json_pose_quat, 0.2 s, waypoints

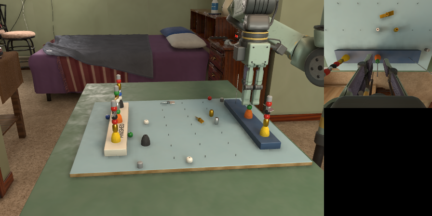R 480 45 91, 0 0 -100, 1 -100 0, 28. Base. Camera 774 783 355, -7 -93 -37, -100 8 0
{"arm": {"position": [0.480, 0.045, 0.091], "rotation": [0.001, -1.000, -0.003, 0.000], "gripper": 0.028}, "base": [0.000, 0.000, 0.000]}

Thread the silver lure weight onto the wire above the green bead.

{"arm": {"position": [0.515, 0.046, 0.094], "rotation": [0.001, -1.000, -0.006, 0.000]}}
